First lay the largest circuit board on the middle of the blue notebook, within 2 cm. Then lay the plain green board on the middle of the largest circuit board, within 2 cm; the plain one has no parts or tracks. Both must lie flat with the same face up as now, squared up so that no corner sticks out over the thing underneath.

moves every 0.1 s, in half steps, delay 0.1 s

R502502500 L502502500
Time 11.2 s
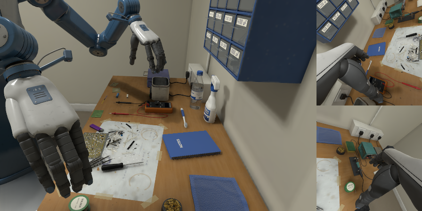C528 R448587340500600500570500429136t521485675i530648677m506649678r482650673l460647646e329574334 L483573485500600500429500571136t521515675i530352677m506351678r482350673l460353646e410573581

R504498500 L504498500
R504488500e496486498 L504488500e500484500
R504474502e496470498 L504474502e498470500
R502460502e496458498 L502462502e500458500
R502450500e498456496 L502452500e506454501
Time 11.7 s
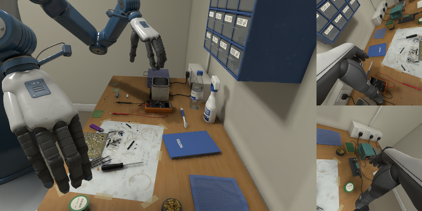C528 R448581340501600500570499429136t521485675i530648677m506649678r482650673l460647646e329569334 L483568485500600500429500571136t521515675i530352677m506351678r482350673l460353646e410567581

R502450500e500454496 L502450500e508452501
R504458500e498458498 L504456500e504456500
R504464500e496460498 L504464500e500458500
R504462500e496460498 L504464500e500458500
R502462500e494460499 L502462500e500458500
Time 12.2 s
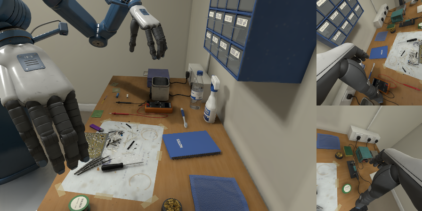C528 R448570340501600500570499429136t521485675i530648677m506649678r482650673l460647646e329559334 L483556485500600500429500571136t521515675i530352677m506351678r482350673l460353646e411558581

R502460502e494460499 L502460500e500458500
R502460500e496458498 L504460500e500458500
R504460500e496458498 L504462500e500458500
R504464500e494458499 L504464500e498458500
R504468500e492460499 L504468500e494458501
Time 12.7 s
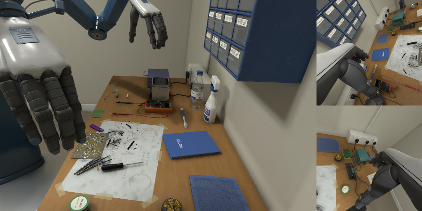C528 R448558340501600500570499429136t521485675i530648677m506649678r482650673l460647646e329548334 L483545485500600500429500571136t521515675i530352677m506351678r482350673l460353646e411547581

R502478500e490468499 L502478502e492466501
L502492502e494484501
hold
R504502500
hold
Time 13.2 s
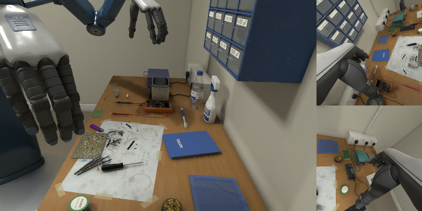C528 R447555340500600500570499429136t521485675i530648677m506649678r482650673l460647646e329542334 L483541485500600500429500571136t521515675i530352677m506351678r482350673l460353646e410540581

hold
hold
Lr500502500
Li502500500m501500500r500528500l501511505
Li503500500m502500500r501573481l505550508
Li503500500m503500500r503587438l510585480
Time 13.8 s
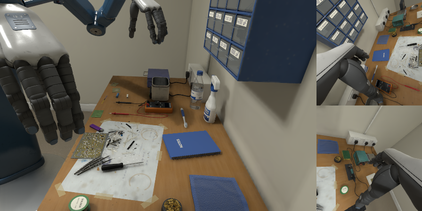C528 R448554340501600500570499429136t521485675i530648677m506649678r482650673l460647646e329542334 L483541485500600500429500571136t521515675i531352677m506351678r482369673l461361650e410540581

Lr503557427l509576439
Lr503519450l507537438
Lr501501484l501504461
Lr500500497l500499491
L504504496t500498500i500504501m500502500r500499494l500499494
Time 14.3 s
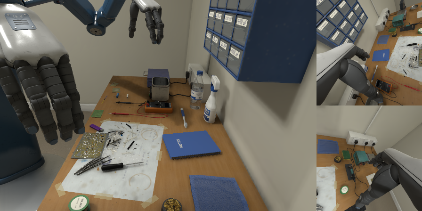C528 R448554340501600500570499429136t521485675i530648677m506649678r482650673l460647646e329542334 L483541485500600500429500571136t521516675i533352677m509351678r486444600l470445589e410540581

L502514482500496500500t500495501i500508501m500505500
L500528462500492500500t500492501i500510501m500508500
L493544438500486502500t500491501i501510500m500510500
L490554421500482502500t500490501i501510500m500511500
L485562413500480500500t500490500i500504500m500511500
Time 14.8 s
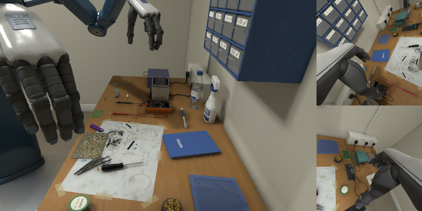C528 R447554340501600500570499429136t521485675i530648677m506649678r482650673l460647646e329542334 L482547476499600501424499565121t521506677i534365678m509361678r486443594l470445585e413541579

L479564414500480498500t500496500i500504500m500505500
L473564416500480498500t500496500m500504500e518540444
L471566417500480500500t500498500i500501500e513552432
L467568419498480500500t500490501i500504500m500505500r500499497l501499498
L465570421498480500500t500499500i500501500m500501500r500500499l501500500
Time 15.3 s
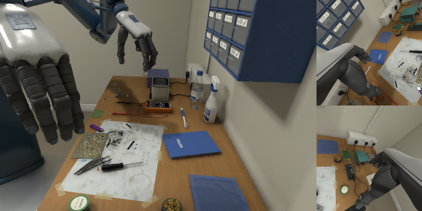C528 R448554340501600500570499429136t521485675i530648677m506649678r482650673l460647646e329542334 L475564453499600502413498549106t521497677i534370678m509370678r486443594l470445584e420549566

L462570424500480500500t500496500i500503500m500503500l501500500
L460572426500480500500t500504499i500498500m500498500r500500501
R504502502 L458572428500482500500l500500501
L456574430500482502500t500503500
L455574434500480502500
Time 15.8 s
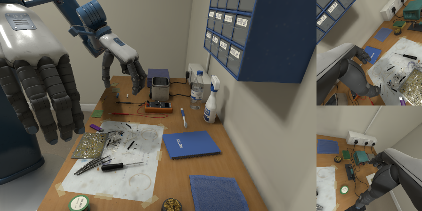C528 R448554340501600500570499429136t521485675i530648677m506649678r482650673l460647646e329542334 L464582433498600502405498532104t521496676i534371678m509371678r486443593l470444584e415564546

L451574437500480500500
L449574439500480500500
L449576441500480500500e447534435
L448580445500480502500e445530441
L447580451500480502500e442528446
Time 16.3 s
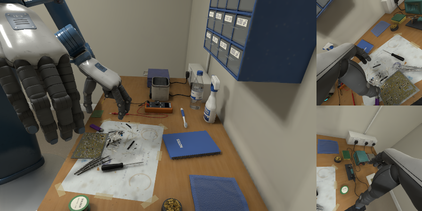C528 R448554340501600500570499429136t521485675i530648677m506649678r482650673l460647646e329542334 L450601417497600502401497513105t521497677i534371678m509370678r486443594l470444585e402576527

L445582458500482502500e438524450
L448578463500484500500e441518458
L457566474500490500500e455512475
L468550483e471506489
L485530494e485504496
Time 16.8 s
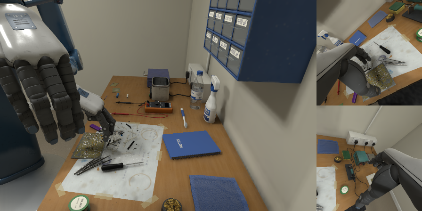C528 R448554340501600500570499429136t521485675i530648677m506649678r482650673l460647646e329542334 L437619407496600502400496500105t521497677i534371678m509370678r486443594l470444585e388581516

L498512498498500500500e494502499
hold
hold
L502502502
hold
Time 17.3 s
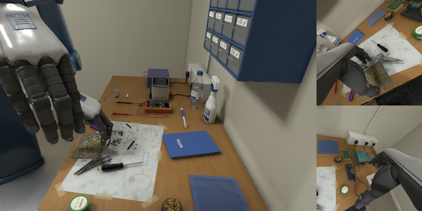C528 R448554340501600500570499429136t521485675i530648677m506649678r482650673l460647646e329542334 L435622406497600501400497500105t521497677i534371678m509370678r486443594l470444585e386581516

L504502502
L506504501
hold
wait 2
L502504500
L502508498
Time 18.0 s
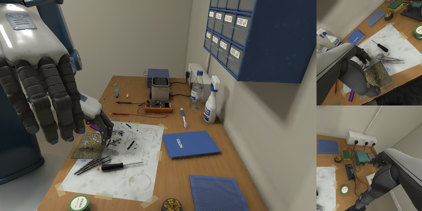C528 R448554340501600500570499429136t521485675i530648677m506649678r482650673l460647646e329542334 L436622407496600501400496500105t521497677i534371678m509370678r486443594l470444585e386581516

L500512496
L500514496
L502514496
L502514496
L502514496
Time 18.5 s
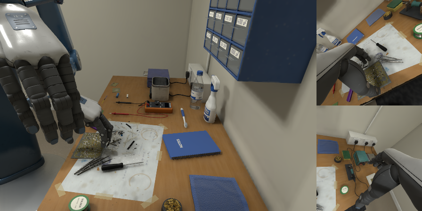C528 R448554340501600500570499429136t521485675i530648677m506649678r482650673l460647646e329542334 L435624406496600501400497500105t521497677i534371678m509370678r486443594l470444585e386581516

L500512496
L500512496
L502514498
L502514500
L502514500
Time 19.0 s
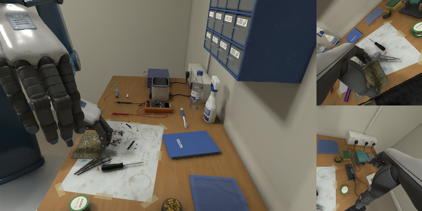C528 R448554340501600500570499429136t521485675i530648677m506649678r482650673l460647646e329542334 L435627405497600501400497500105t521497677i534371678m509370678r486443594l470444585e385581515

L502514500
L502514500
L502514500
L502514500
L502514500
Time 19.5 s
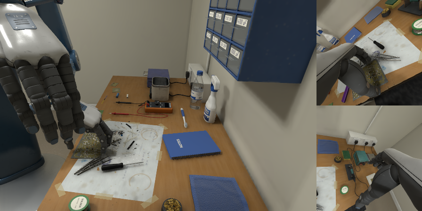C528 R448554340501600500570499429136t521485675i530648677m506649678r482650673l460647646e329542334 L435630405496600502400496500105t521497677i534371678m509370678r486443594l470444585e384582516

L502514502
L502514502
L502502500
hold
hold
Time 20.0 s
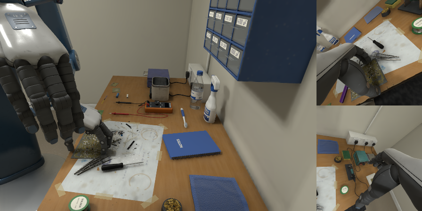C528 R448554340501600500570499429136t521485675i530648677m506649678r482650673l460647646e329542334 L435632405497600501400497500105t521497677i534371678m509370678r486443594l470444585e384582516

hold
L502502502
hold
L500502502
L492502501
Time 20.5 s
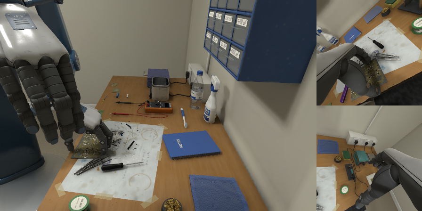C528 R448554340501600500570499429136t521485675i530648677m506649678r482650673l460647646e329542334 L435632405497600501400497500105t521497677i534370678m509370678r486443594l470444585e384582516

L486502499
L480502500
L480502500
L480504500502500502500
L486504499
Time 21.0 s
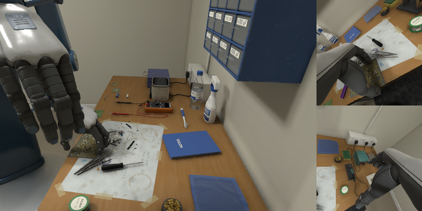C528 R448554340501600500570499429136t521485675i530648677m506649678r482650673l460647646e329542334 L431631405497600501400497500105t521497677i534370678m509370678r486443594l470444585e381582516

L494504499
Lm501501500
hold
L502502500
hold
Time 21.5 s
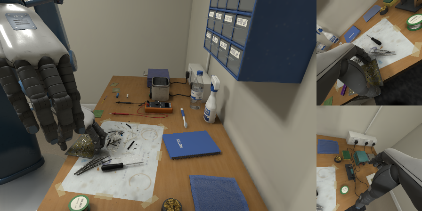C528 R448554340501600500570499429136t521485675i530648677m506649678r482650673l460647646e329542334 L429632405496600502400496500105t521497677i534370678m509370678r486443594l470444585e380582516

L506502499
L510504501m500501501
L511504509500502500500
L510502519498508498500m499500500
L507504527498512496500
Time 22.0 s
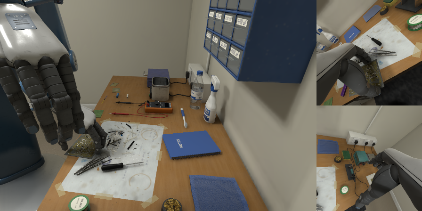C528 R448554340501600500570499429136t521485675i530648677m506649678r482650673l460647646e329542334 L430632405496600502400496500104t521497677i534370678m510371678r486443594l470444585e381582516

L503504530500512496500
L501506530500512496500
L501504528500512496500e515488543
L501506530500512498500
L503506528498510498500
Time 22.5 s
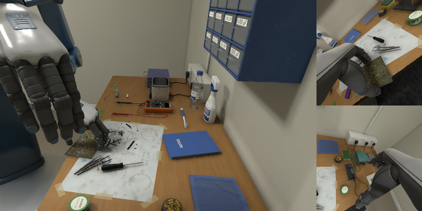C528 R448554340501600500570499429136t521485675i530648677m506649678r482650673l460647646e329542334 L430632413501600502401500511105t521497677i534370678m509371678r486443594l470444585e384579528

L502506520498508498500
L501504510
hold
hold
hold
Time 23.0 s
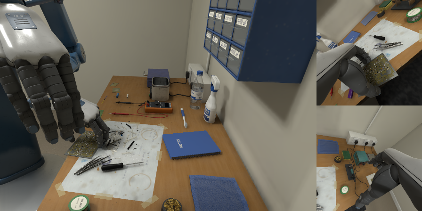C528 R448554340501600500570499429136t521485675i530648677m506649678r482650673l460647646e329542334 L430632417502600501401502517105t521497677i534370678m509371678r486443594l470444585e386577535

hold
Lt500499500i500501500m500502500
Lt500496500i500505500m500506500
Lt500492500i500508500m500509500
Lt500490500i500510500m500510500
L502504502t500502500i500511500m500511500
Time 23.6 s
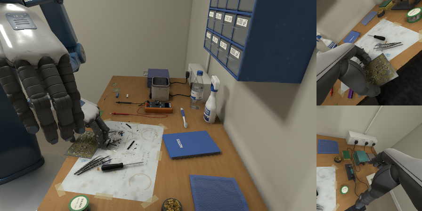C528 R448554340501600500570499429136t521485675i530648677m506649678r482650673l460647646e329542334 L430632417502600501401502517098t522494677i534375678m509376678r486443594l470444585e386577535

L502506502t500501500i500499500m500501500
Lt500496500i500498500m500501499r500500499l500500499
Lt500489500i500498500m500502499r500500496l501500496
Lt500487500i500503500m500504499
Lr500500496l501499496
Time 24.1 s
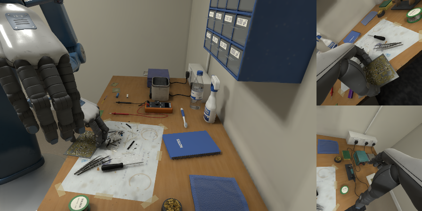C528 R448554340501600500570499429136t521485675i530648677m506649678r482650673l460647646e329542334 L430632417502600501401502517092t521492677i534379678m508379678r486443592l470444583e386577535

Lr500500496l501499496
Lr500500496
Lr500499496l500499497
Lr499499496l500499497
hold
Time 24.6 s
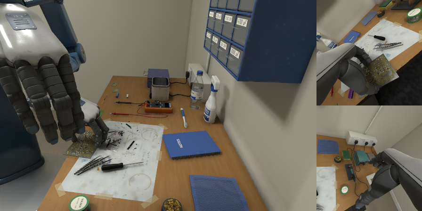C528 R448554340501600500570499429136t521485675i530648677m506649678r482650673l460647646e329542334 L430632417501600501401501517085t521486677i534381678m508379678r487443585l470443577e386577535

L502502500500500500500r499499496l500499497
L502500500
L502498500
L502498496r500498498l500499498
L499498486500502500500
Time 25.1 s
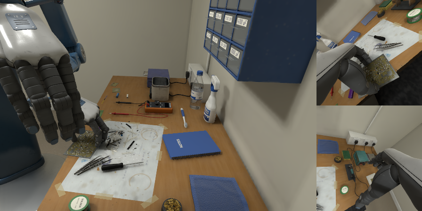C528 R448554340501600500570499429136t521485675i530648677m506649678r482650673l460647646e329542334 L430632417501600501401501517084t521486677i534382678m508379678r486442581l469441573e386577535

L498500478500504500500
L497500474
L497500474500502500500
L499500476500502500500
L502494484
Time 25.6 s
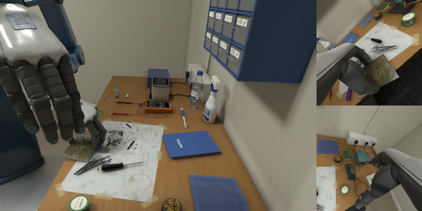C528 R448554340501600500570499429136t521485675i530648677m506649678r482650673l460647646e329542334 L429631411502600501402502519084t521486677i534382678m508379678r486440579l469441572e386578529

L503484492
L508476497
L518470500
L541468504500504500500e534494498
L569470507500512500500
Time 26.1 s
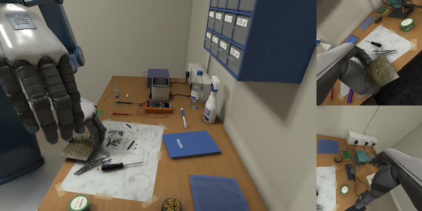C528 R448554340501600500570499429136t521485675i530648677m506649678r482650673l460647646e329542334 L430626409502600501402502519084t521486677i534382678m508379678r486440579l469441572e387579528

L594474510500522500500
L606480513500532502500
L612486514500536500500
L614490514498536500500e604446547
L614494512498536500500
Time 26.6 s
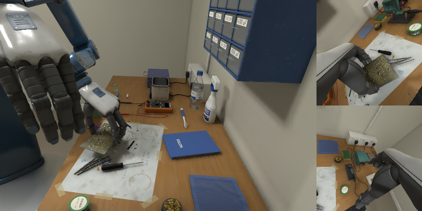C528 R448554340501600500570499429136t521485675i530648677m506649678r482650673l460647646e329542334 L453620412502600502409501540084t521486677i534382678m508379678r486440579l469441572e408571535

L614498514498538500500
L614500514496538500500
L614502514496538500500
L614504514496536500500
L614506516496536498500
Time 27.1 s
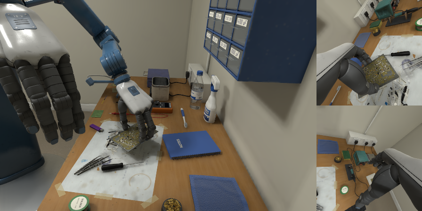C528 R448554340501600500570499429136t521485675i530648677m506649678r482650673l460647646e329542334 L482619415502600501428501569084t521486677i534382678m508379678r486440579l469441572e433554545

L614508516496536498500
L616508516498536500500
L612510514498534500500
L606512513496532498500
L602514513496530498500
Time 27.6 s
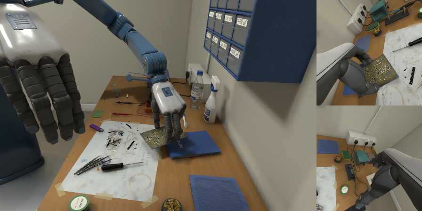C528 R448554340501600499570499429136t521485675i530648677m506649678r482650673l460647646e329542334 L510621418502600501455500589084t521486677i534382678m508379678r486440579l469441572e453537543

L600516513498530498500
L590518513498526500500
L567516509498516500500
L547512507500506498500
hold
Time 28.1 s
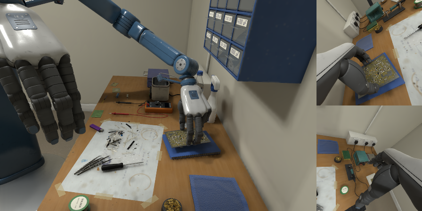C528 R448554340501600500570499429136t521485675i530648677m506649678r482650673l460647646e329542334 L533624421501600498479502598084t521486677i534382678m508379678r486440579l469441572e461534531

hold
hold
hold
hold
L504504500
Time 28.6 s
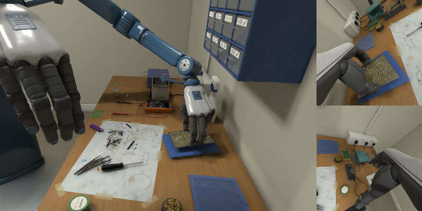C528 R448554340501600500570499429136t521485675i530648677m506649678r482650673l460647646e329542334 L536625421502600499479502598084t521486677i534382678m508379678r486440579l469441572e461534529

L506508497
L506510495
L505512493500502500500
L505512493
L506512495
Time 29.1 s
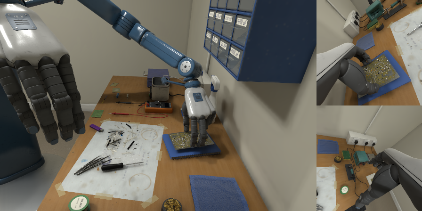C528 R448554340501600500570499429136t521485675i530648677m506649678r482650673l460647646e329542334 L536627420502600499480502598084t521486677i534382678m508379678r486440579l469441572e461535526

L504510498
L502508500
L502510502
L502510502
L502510500
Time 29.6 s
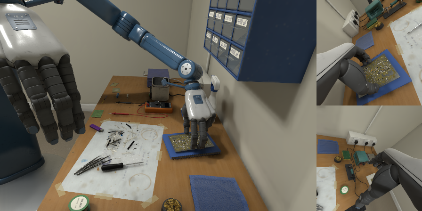C528 R448554340501600500570499429136t521485675i530648677m506649678r482650673l460647646e329542334 L537628420502600499480502598084t521486677i534382678m508379678r486440579l469441572e461536525

L502508500
L502508500
L502510500
L502510500
L502502502
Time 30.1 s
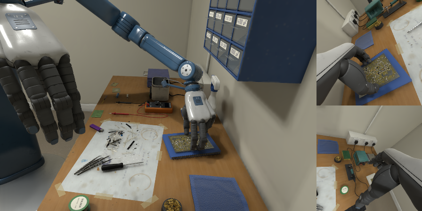C528 R448554340501600500570499429136t521485675i530648677m506649678r482650673l460647646e329542334 L537630420502600499480501598084t521486677i534382678m509379678r486440579l469441572e461536524

hold
hold
hold
L502502500
hold
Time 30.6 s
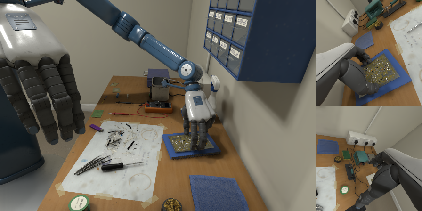C528 R448554340501600500570499429136t521485675i530648677m506649678r482650673l460647646e329542334 L537629420502600499480502598084t521486677i534382678m509379678r486440579l469441572e461536525

Lt500496500i500499500m500503500r500499501l500500501
L502502500t500502500i500495500m500499500r500501505l501500504
L502500500t500508500i500490500m500493500r500503511l501503509
L502496500t500511500i500489500m500492500r500502508l501504510
L502490502
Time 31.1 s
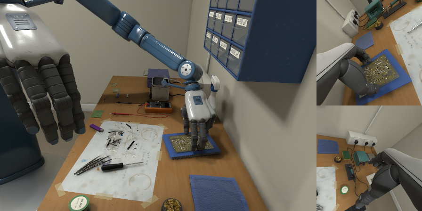C528 R448554340501600500570499429136t521485675i530648677m506649678r482650673l460647646e329542334 L537629420502600499480502598094t521490677i534375678m509375678r486442587l469443579e461536525

L502480502r500500503l501501504
L493468507
L472458517r500500503
L466464522r500500503
L481484514
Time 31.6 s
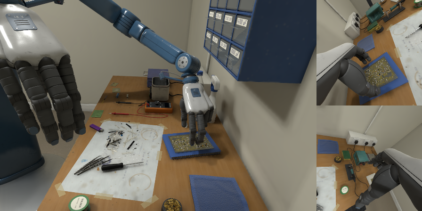C528 R448554340500600500570500429136t521485675i530648677m506649678r482650673l460647646e329542334 L532620422503600499480502598105t521497677i534371678m509371678r486442593l470445584e461531535

hold
hold
hold
hold
hold
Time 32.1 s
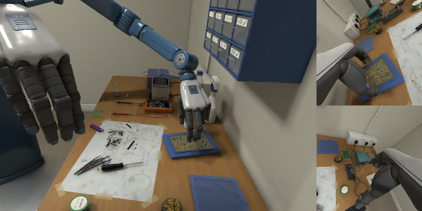C528 R448554340501600500570499429136t521485675i530648677m506649678r482650673l460647646e329542334 L532619423503600499480502598105t521497677i534371678m509371678r486443594l470445584e461531535

Lt500502500i498497500m500508498
Lt500508500i495491500m498532487
Lt500514499i491489500m499560457
Lt500515499i491490500m501555437
Lt500511499i493490498
hold
